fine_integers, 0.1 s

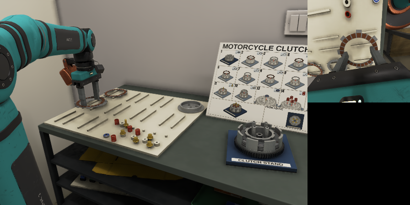R 503 135 961, 0 1 -100, -99 12 0, 65. Camera -292 -443 1312, 86 35 -37, 35 -94 -6
50315,13509,96117,-20837,23451,74,6532

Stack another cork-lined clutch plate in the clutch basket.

49672,5768,96413,-21496,22950,-8,6739
